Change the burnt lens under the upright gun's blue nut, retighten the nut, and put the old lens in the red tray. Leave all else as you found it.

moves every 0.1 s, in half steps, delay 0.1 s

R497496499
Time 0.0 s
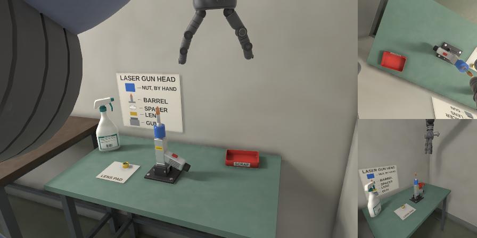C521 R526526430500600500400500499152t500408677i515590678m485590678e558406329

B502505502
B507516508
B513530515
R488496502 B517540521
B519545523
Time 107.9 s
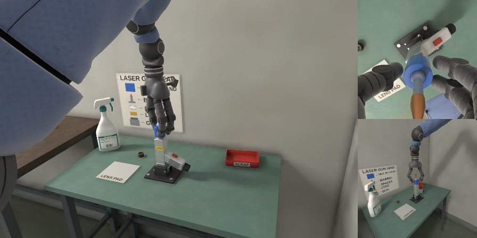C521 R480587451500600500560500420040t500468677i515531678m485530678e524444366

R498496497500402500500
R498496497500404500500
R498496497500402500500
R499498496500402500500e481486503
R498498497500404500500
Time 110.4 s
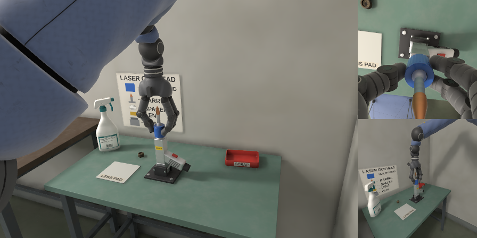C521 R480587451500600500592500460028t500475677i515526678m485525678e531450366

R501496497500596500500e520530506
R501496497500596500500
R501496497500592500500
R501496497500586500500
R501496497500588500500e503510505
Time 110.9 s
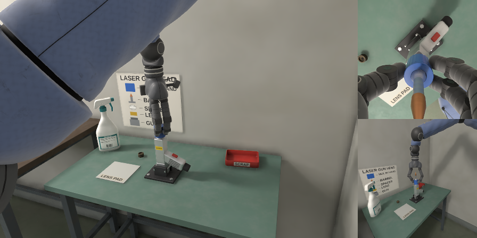C521 R480587451500600501525501403028t500474677i515525678m485524678e536456366

R501496497498592501500
R501496497498596501500
R501496494500596500500
R501496494500594500500
R499496496498596501500e514526507
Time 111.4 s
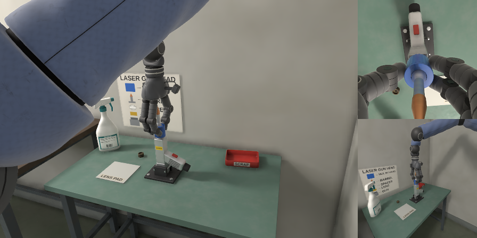C521 R481588451500600501440501420028t500474677i515525678m485524678e538460366

R498496494497596499500
R498496494500594500500
R498496494500592500500
R498496494500592500500e512524504
R498498494498592501500
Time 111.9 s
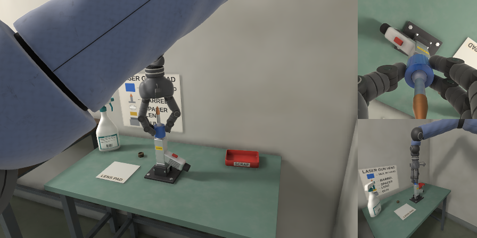C521 R481588451500600500400500499028t500475677i515525678m485524678e541464367

R497496495498590501500
R497496495500590500500
R497496495500592500500e511524505
R497496495500590500500
R495498496500592500500
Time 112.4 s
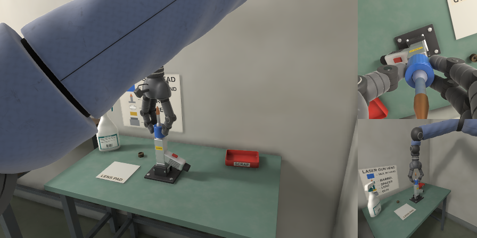C521 R481588450500600500436500577028t500475677i515525678m485525678e544469367

R495496496500592500500
R496496498501590502500
R496498498501584502500
R496496498500574500500
R499496498500496500500
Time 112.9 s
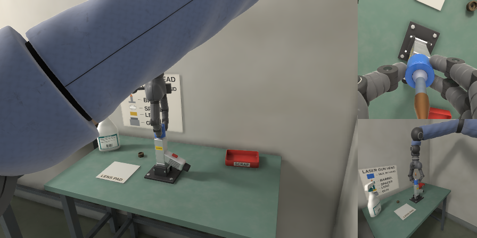C521 R480588450500600500514500599027t500475677i515525678m485525678e545472367

hold
hold
hold
hold
Rt500513496i500489497m500491497
R497496499500498500500t500506498i500495499m500496499e494490499
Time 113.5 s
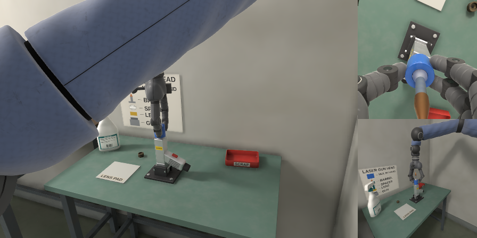C521 R480588450500600500506500600027t500475677i515526678m485524678e545472367

R499496498500488500500t500499500i500501500m500501500e486476497
R498494497502474499500t500498500i500502500m500502500
R499496498502452499500t500497500i500503500m500503500
R499496498500430500500t500497500i500503500m500504500
R499496498500418500500t500495500i500504500m500504500
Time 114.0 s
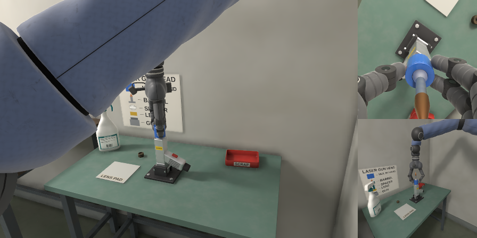C521 R481588450500600500478500598033t500472677i515529679m485527678e543467366

R499496498500414500500t500497500i500501500m500504500
R502498499500410500500m500501500
R500496500502410499500
R499496498502410499500e492490503
R499496498500410500500
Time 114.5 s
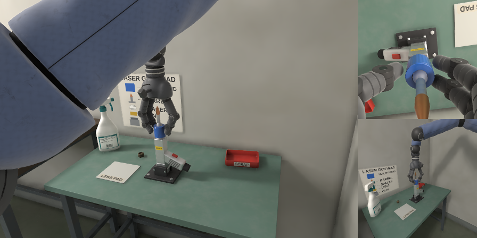C521 R481587450500600500412500548039t500469677i515530679m485530678e540462366

R500498500500408500500
R498498501502408499500
R497496499502410499500
R499496498499412498500e493494504
R497496499500420500500e502508506
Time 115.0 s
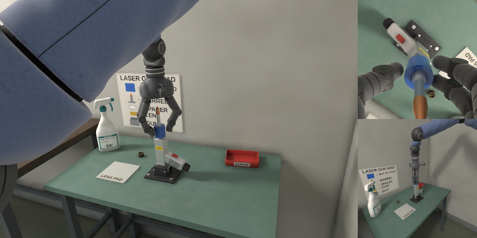C521 R481587450500600500407500463039t500469677i515530679m485530678e536457366

R497498499500436500500
R499496498502462499500
hold
hold
hold
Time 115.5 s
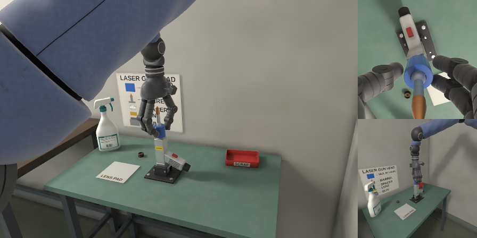C521 R481587451500600500428500430039t500469677i515530679m485530678e535456366

R497498499t500505500i500495500m500495500
R497500499t500506500i500494500
Rt500506500i500494500m500495500
R499496498500502500500t500501500i500494500m500495500
R499496498500508500500t500506498i500495498m500496499
R499498498500514500500t500519493i500486495m500486495
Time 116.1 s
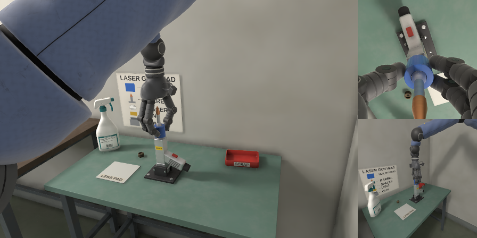C521 R481588451500600500428500431030t500473677i515525679m485526679e535456366

R499496498500518500500t500530487i500478491m500478492
R499496498500518500500t500533484i500475490m500475490
R498496497500518500500i500475490m500474490
R498494497500518500500t500532485
R498494497500516500500
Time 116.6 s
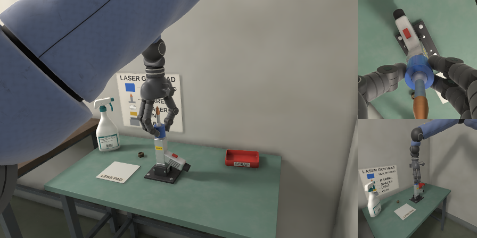C521 R481588451500600500418499442026t500475676i515523678m485525678e536457366

R499496498500500500500
hold
R498496497
hold
hold
Rt500529487i500477491m500477491
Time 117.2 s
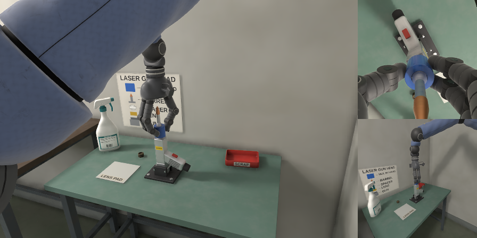C521 R481588451499600499418499443026t500475676i515523678m485525678e536457366

R498494497t500513496i500489497m500489497
Rt500499500i500501500m500501500
R499490498t500498500i500502500m500502500
R499474498t500498500i500503500m500503500
R499452498t500497500i500503500m500503500
R498424497500504500500i500503500
R498406497500506500500
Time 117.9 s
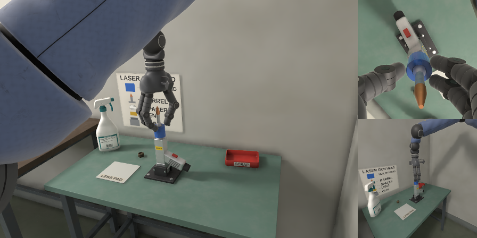C521 R481581451499600499417499444034t500471677i515527678m485529678e536455364

R497398499500506500500
R495406503500508500500t500499500
R484448520499510498500
R469494540497510499500
R457534555498510501500
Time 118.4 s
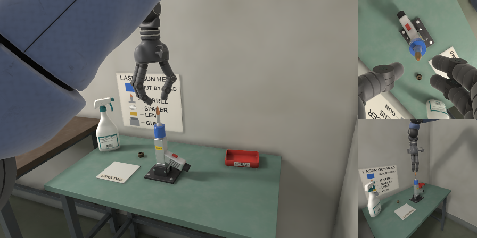C521 R478560454499600500413499451038t500469677i515529679m485530678e531445358

R453558562500510500500e469528580
R451566561500510500500
R451568561501510502500
R454570557503510501500
R457576555503510501500
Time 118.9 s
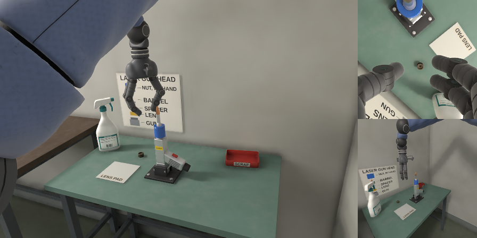C521 R466577471499600498408498460038t500469677i515529679m485530678e519450380

R462582547504510502500
R467590541504510502500
R474594534501510502500
R477598527501510502500e490570557
R483600518504510502500
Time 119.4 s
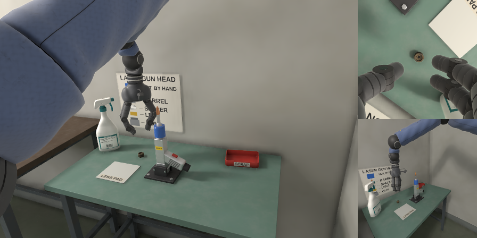C521 R457602484498600498405498469038t500469677i515529679m485530678e509462399

R491596511503510501500
R495572503503508501500
R497548499503506501500
R499522498
R501504497501502502500
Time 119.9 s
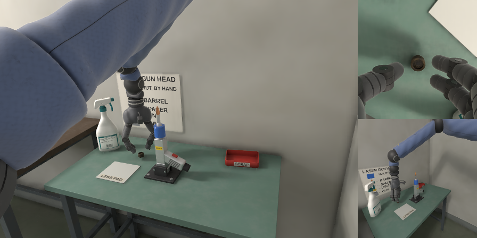C521 R455623486498600499403498476038t500469677i515529679m485530678e508476409

hold
hold
R498510501t500505500i500495500m500495500
R499522503t500508498i500493498m500494498
R498524501t500503500i500496500m500496500
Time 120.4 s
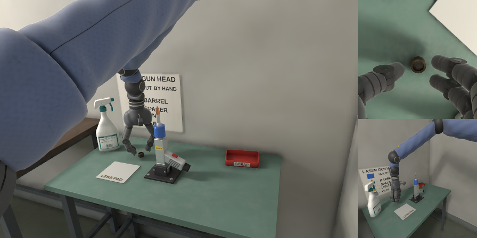C521 R455625487497600499403497476034t500471677i515527679m485528678e508477409

R499518498t500508497i500493498m500493498
R499508496t500515495i500488497m500488497
Rt500499500i500501500m500500501
R499496498t500494502
Rt500491503i500506502m500507502
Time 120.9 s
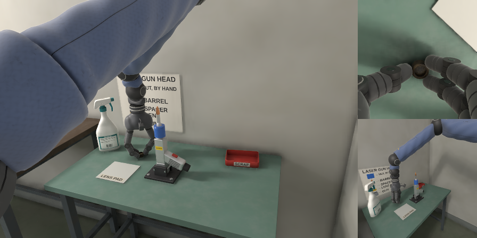C521 R455629487497600499403497476018t500480674i515521677m485520677e508480410

Rt500496502i500503501m500503500
R499498498t500503501i500496501m500494500
R498500497i500495500m500494500
Rt500505500i500494500
R497502499t500505500i500494500m500494500
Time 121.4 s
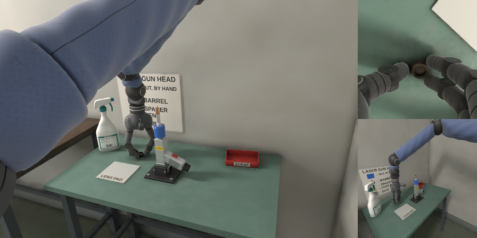C521 R455629487497600499403497476021t500477677i515521678m485520678e508480411

Rt500505500i500494500m500494500
Rt500500501i500494500m500494500
R498502497t500502499i500498499m500498499
Rt500505498i500496498m500497498
R499500498t500508497i500495497m500495497
R498498497t500509497
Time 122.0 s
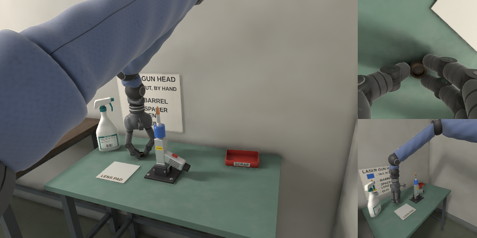C521 R455629487498600499403498476015t500479677i515517679m485516679e507480411

R498492497i500494498
R499488498
R499486498
R499488498
R499492498
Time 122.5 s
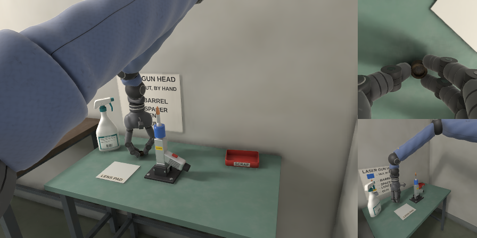C521 R455627487497600499403497476013t500480676i515517678m485516678e508479410

hold
R499496498
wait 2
R501476497
R508456497
R537452497500502500500
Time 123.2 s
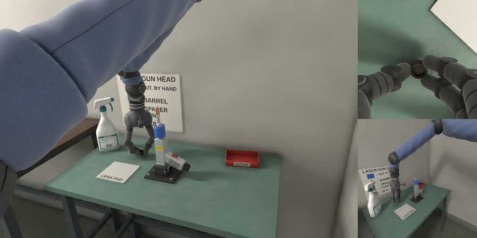C521 R455625487497600499403497476013t500480676i515517678m485516678e508478409

R569464495500506500500
R592478494500510500500e552506466
R601488493499512498500e554514466
R603492492499512498500
R602490488502512499500
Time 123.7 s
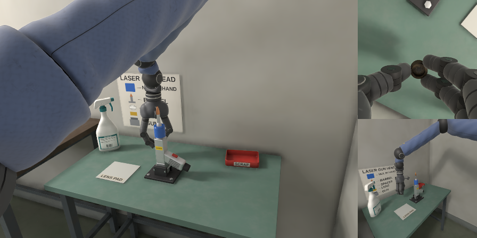C521 R475617486497600499402497483013t500480676i515517678m485516678e520475399

R603490485502512499500
R604490479499512498500
R602494476499512498500
R599494473501512497500
R599492473501512497500
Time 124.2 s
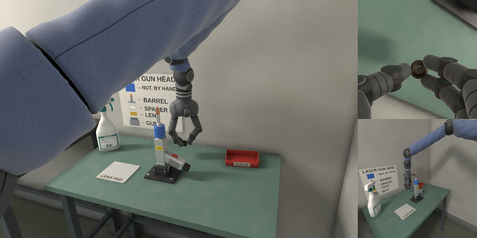C521 R504616481497600500400497494013t500480676i515517678m485516678e534477387

R599492473499512498500
R601492472499512498500
R600492470502512499500e542524458
R598492471502510499500e538524460
R600492470499508498500e528520470
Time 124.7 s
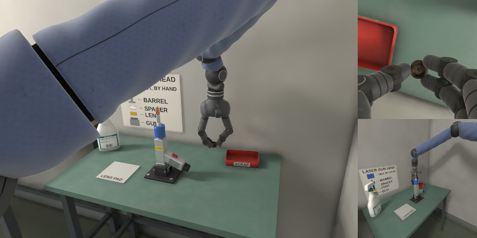C521 R532615473497600501400496506013t500480676i515517678m485516678e547481373

R592492473
R581496478
R554506484
R527518490
R509514496
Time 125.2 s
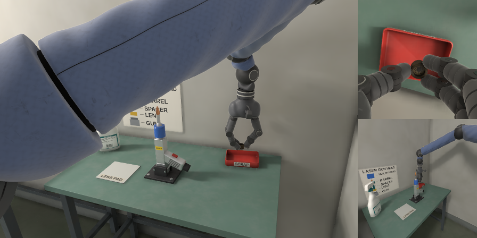C521 R555615467496600500401496509013t500480676i515517678m485516678e553484364

hold
hold
R498494497
R498500497
R495516496
